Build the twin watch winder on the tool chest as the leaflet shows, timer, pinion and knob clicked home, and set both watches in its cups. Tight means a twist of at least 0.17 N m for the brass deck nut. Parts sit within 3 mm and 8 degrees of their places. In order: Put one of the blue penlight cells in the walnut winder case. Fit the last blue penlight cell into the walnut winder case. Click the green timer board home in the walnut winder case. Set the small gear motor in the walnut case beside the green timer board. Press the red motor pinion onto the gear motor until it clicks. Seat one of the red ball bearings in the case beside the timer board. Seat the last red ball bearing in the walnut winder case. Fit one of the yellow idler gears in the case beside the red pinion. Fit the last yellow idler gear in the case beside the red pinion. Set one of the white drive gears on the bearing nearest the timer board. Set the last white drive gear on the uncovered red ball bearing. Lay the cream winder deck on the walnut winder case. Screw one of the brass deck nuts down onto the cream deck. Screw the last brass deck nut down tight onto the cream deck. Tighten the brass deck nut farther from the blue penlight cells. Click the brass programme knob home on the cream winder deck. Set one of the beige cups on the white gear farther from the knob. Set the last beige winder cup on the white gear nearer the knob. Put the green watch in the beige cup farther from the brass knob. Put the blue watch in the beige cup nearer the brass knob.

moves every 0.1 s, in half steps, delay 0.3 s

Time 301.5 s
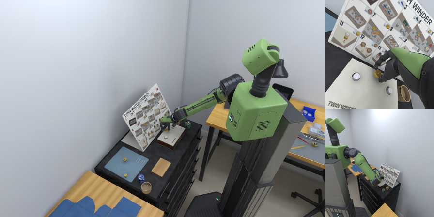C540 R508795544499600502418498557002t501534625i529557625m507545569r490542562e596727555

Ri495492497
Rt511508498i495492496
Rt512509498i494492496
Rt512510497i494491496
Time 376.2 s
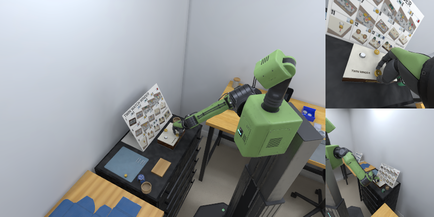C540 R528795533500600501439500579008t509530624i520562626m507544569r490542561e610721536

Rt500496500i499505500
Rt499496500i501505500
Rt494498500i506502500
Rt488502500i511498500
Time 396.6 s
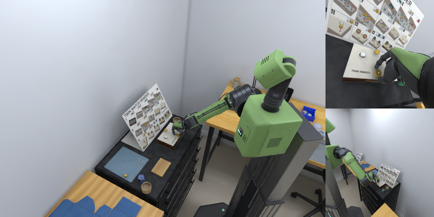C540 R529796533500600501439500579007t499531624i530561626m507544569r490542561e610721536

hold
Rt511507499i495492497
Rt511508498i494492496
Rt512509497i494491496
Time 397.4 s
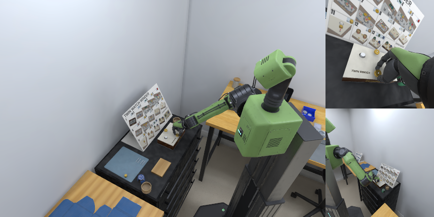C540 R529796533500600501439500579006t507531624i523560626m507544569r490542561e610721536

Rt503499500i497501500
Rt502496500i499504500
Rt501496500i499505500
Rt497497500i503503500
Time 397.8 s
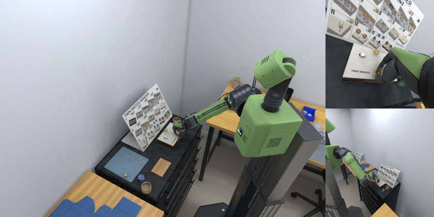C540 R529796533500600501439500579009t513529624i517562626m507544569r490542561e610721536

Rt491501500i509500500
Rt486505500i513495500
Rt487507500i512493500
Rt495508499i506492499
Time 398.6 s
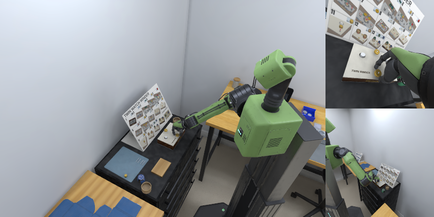C540 R529796533500600501439500579004t500532624i530559626m507544569r490542561e610721536

Rt511507499i496492497
Rt511508498i495492496
Rt512508498i494492496
Rt513509497i494491496
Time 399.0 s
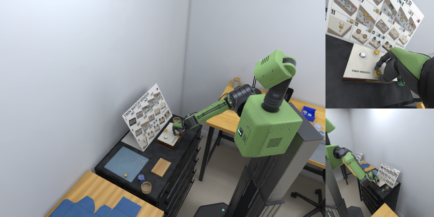C540 R529796533500600501439500579002t502534624i527557626m507544569r490542561e610721536

Rt513510497i494490496
Rt513511497i495490496
hold
Rt508499500i497501500
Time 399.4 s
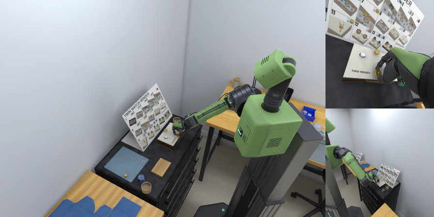C540 R528796533500600501439500579006t506531624i522560626m507544569r490542561e610721536

Rt507497500i498504500
Rt506495500i498505500
Rt500497500i501504500
Rt493499500i507501500
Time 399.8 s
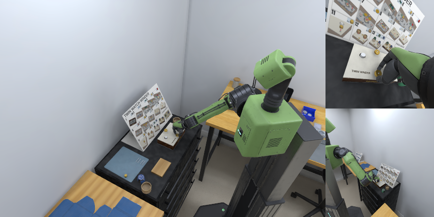C540 R528796533500600501439500579010t510528624i516563626m507544569r490542561e610721536

Rt488503500i512497500
Rt486507500i513493500
Rt491508500i508492500
Rt500510500i501491499
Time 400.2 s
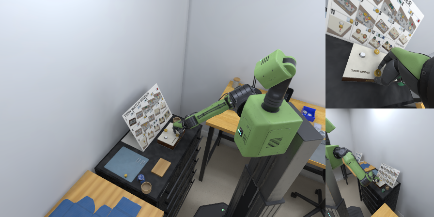C540 R529796533500600501439500579015t510525624i520567626m507544569r490542561e610721536

Rt508512499i495488497
Rt510512498i493488496
Rt510507499i494491497
Rt511507499
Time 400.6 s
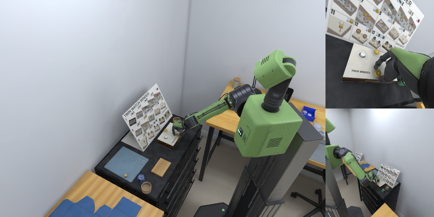C540 R529796533500600501439500579001t501534624i529557626m507544569r490542561e610721536

Ri495492496
Rt512507498i495492496
Rt513508497i494492496
Rt514508497i494491496
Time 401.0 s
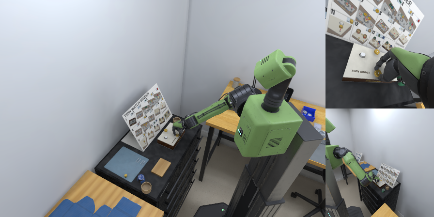C540 R529796533500600500439500579001t502534624i527557626m507544569r490542561e610721536

Rt514509497i494491496
Rt515510497i495490496
hold
Rt510508498i499491497
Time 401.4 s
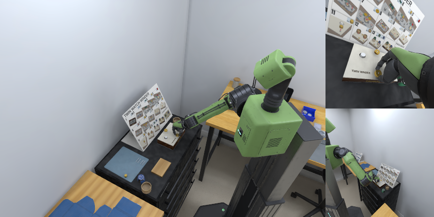C540 R528796533500600501439500579005t504532623i521560626m507544569r490542561e610721536

Rt508500500i500499499
Rt507493501i500506500
Rt507493501
hold
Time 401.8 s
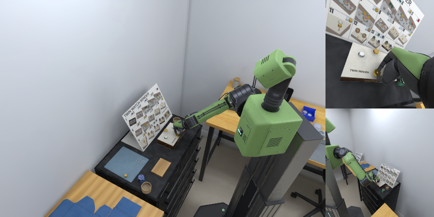C540 R529796534501600501439500579006t508532623i516561625m507544569r490542561e610721536

hold
hold
hold
Ri500501500m500500502r500500501
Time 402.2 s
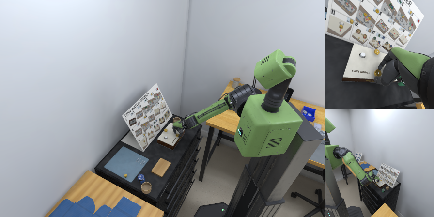C540 R528796533500600501439500579016t515525624i516567625m507544569r490542561e610721536

Rt500501501i499501500m500499504r500498504
Ri499501500
Rt500498500i499503500m500500503r500499504
Rt500498500
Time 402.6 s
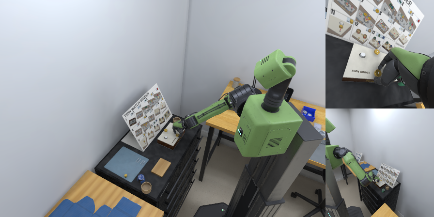C540 R528796533500600501439500579017t515524624i516567625m507544570r490542562e610721536

Rr500500501
hold
hold
hold
R500496500
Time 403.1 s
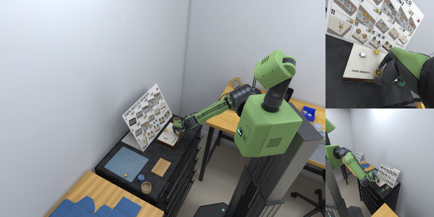C540 R529796533500600501439500579019t515523624i515571625m507544574r490540566e610721536

R500486500503504501500
R500478500503506501500
R501472497503508501500
R501474497503506501500
R500484500503504501500
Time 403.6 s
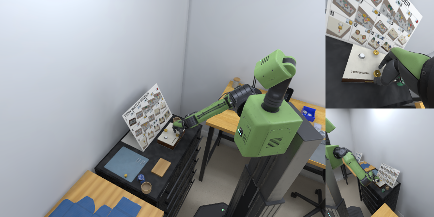C540 R529794533500600501441499581019t515523624i515571625m507544574r490540566e610721536

hold
hold
hold
hold
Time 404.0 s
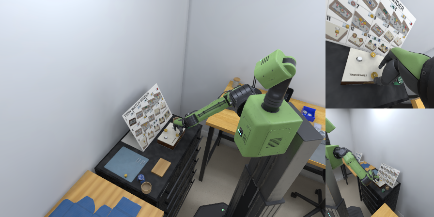C540 R529790533499600503444497583020t515523624i515571625m507544574r490540566e609719538

hold
Rt500498501i500503501m499499502
Rt500490502i502513502m499499514
Rt500477501i504524501m498515536
Rt500471498i504525499m498547547
Rt501475497i506520498m500560535
Ri506513497m502542514
Rm502523500
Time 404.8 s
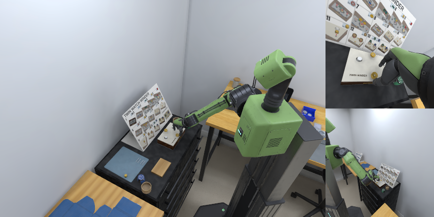C540 R529790533499600503444497583036t515513626i517584628m505544591r490540566e609719538

Ri502503499m501509499
hold
hold
B500500504
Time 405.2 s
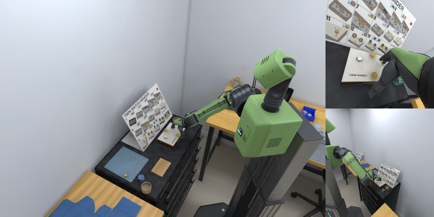C540 R529790533499600503444497583096t515488623i523604625m506601625r490540566e609719538

B500500509
B500500509
hold
hold
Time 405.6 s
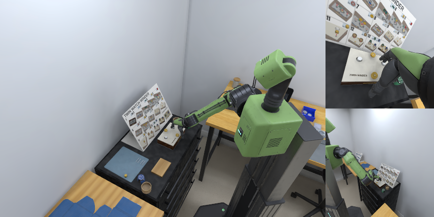C540 R528790532499600503444497582096t516488623i524605625m506606625r490540566e609719538

hold
hold
hold
R503506503500504500500t499509501i500495501m500495500
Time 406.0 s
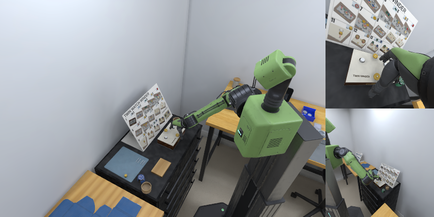C540 R527790531499600503442497582096t516488623i524605625m506606625r490540566e607719538

R509510507498506501500t499516501i500487501m500487500
R510512509498508501500t500515501m500487500
R509510507498506501500t500512500i500493499m500487500
R506506504498504501500t500513500i500493499m500488500
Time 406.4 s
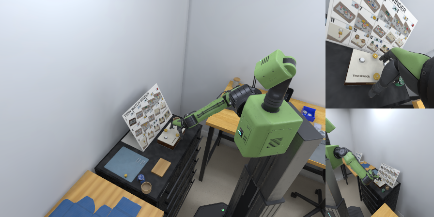C540 R527790531499600503444497583094t515493624i524601626m506604625r490540566e607719538

Rt500514500i500490500m500488500
Rt500514500i500489500m500488500
Ri500489500m500488500
Rt500502500i500489500m500494500
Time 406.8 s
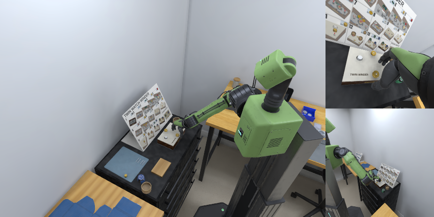C540 R529792533499600502447498585066t515508624i524590626m506588625r490540566e608719538

Rt500501500i500495500m500495500
Rt500498500m501500500
Rt500504499i500499499m500497499r500500499
Rt500501500i500497500m500498500r499500500
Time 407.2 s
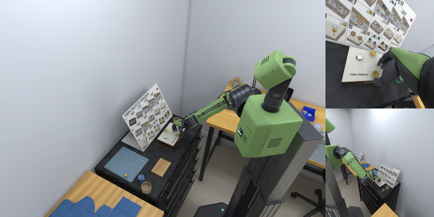C540 R529792533499600502447498585039t515521624i524576626m506574625r490540566e608719538

Rt500503500m500499500r500500499
Rt500506499i500496500m500498500r500500498
Rt500501500i500499500m500499500r501500500
R499504498m500500501r500500501
R497512499t500497501
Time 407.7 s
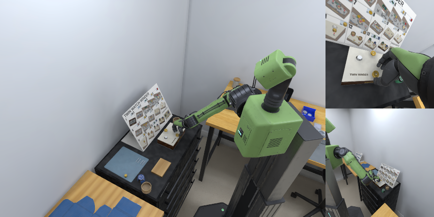C540 R529792533499600502447498585035t515522624i524572626m506572625r490540566e608719538

R497516499497500499500i500501500
R497518499
R499514498497500499500
hold
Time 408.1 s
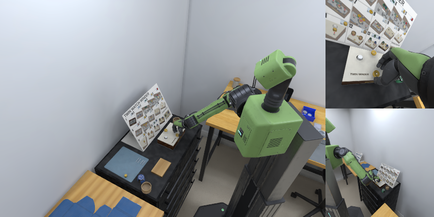C540 R529793533499600501447499585032t515523624i524571625m506571626r490540566e608720537

hold
hold
R501500502
hold
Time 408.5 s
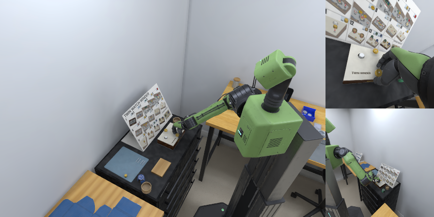C540 R529796532500600500447500585034t515522625i524571625m506572626r490540566e608722535

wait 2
Rt500506500i500495500m500494500
hold
Rt500506500i500495500m500494500
Rt500505500i500495500m500494500
Rt500505500i500495500m500494500
